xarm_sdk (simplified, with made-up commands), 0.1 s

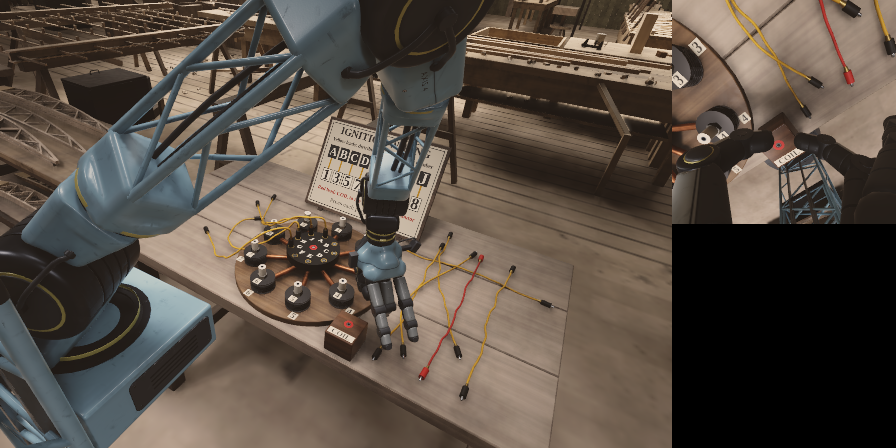R 495 -269 975, -4 -5 -100, -66 -75 6, 24, tips 0 -24 158, 30 124 157, 0 22 160, -30 125 157. Base. Camera -123 -454 1621, 75 35 -56, 46 -88 6
arm.set_servo_cartesian([495.2, -268.9, 974.6, 176.3, 0.1, -41.4])
arm.set_gripper_position(131)
arm.move_thumb(0.0, -24.4, 157.7)
arm.move_index(30.3, 124.3, 157.0)
arm.move_middle(0.0, 22.5, 160.0)
arm.move_ring(-30.3, 124.7, 156.9)
base.move(0.0, 0.0, 0.0)

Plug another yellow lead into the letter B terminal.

arm.set_servo_cartesian([492.0, -275.7, 952.9, 176.2, -0.1, -46.5])
arm.set_gripper_position(132)
arm.move_thumb(0.0, -25.0, 158.0)
arm.move_index(30.3, 124.6, 156.8)
arm.move_middle(0.0, 22.2, 159.9)
arm.move_ring(-30.3, 125.0, 156.7)
